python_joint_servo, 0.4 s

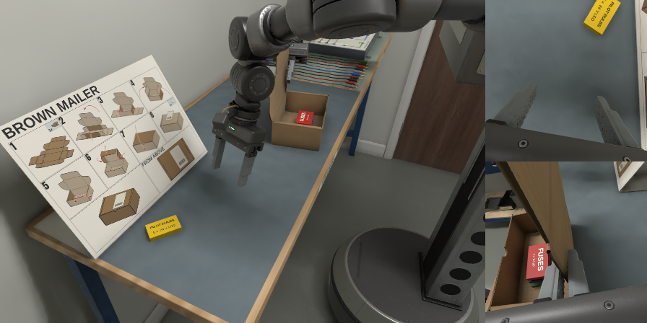R joints 79 29 -98 88 -31 24 59, 548 -11 136, -9 82 -57, 99 11 0, 7. L joints 102 42 -127 92 -67 -10 24, 566 444 98, 16 28 -95, 90 -44 2, 74. Torso joints 812. Base. Camera 339 984 566, 27 -75 -60, -94 -33 -1
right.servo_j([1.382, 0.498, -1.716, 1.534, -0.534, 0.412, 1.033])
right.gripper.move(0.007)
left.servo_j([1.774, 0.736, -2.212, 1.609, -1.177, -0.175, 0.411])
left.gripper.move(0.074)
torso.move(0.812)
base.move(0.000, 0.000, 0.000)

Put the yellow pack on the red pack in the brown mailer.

right.servo_j([1.378, 0.495, -1.711, 1.529, -0.541, 0.411, 1.028])
right.gripper.move(0.000)
left.servo_j([1.596, 0.746, -2.153, 1.173, -0.947, -0.246, -0.210])
torso.move(0.813)
